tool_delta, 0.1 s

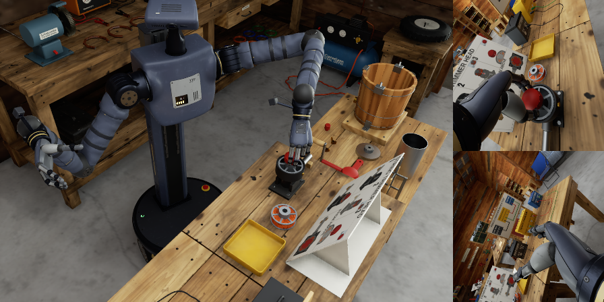R -419 802 812, 97 -3 -25, -23 25 -94, 96, tips 15 -12 123, 21 106 124, 4 106 125, -13 107 122, -28 104 102. L 259 967 1037, 0 100 0, 10 0 100, 49, tips 16 -14 125, 24 -77 126, 6 -77 125, -10 -40 66, -21 -39 60. Base. Camera 1971, 2 67 74, 100 -3 0

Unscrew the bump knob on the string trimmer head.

R500500500 L500500500500500483482t500484497i499507499m500506498r500500497l500500497 B500500500
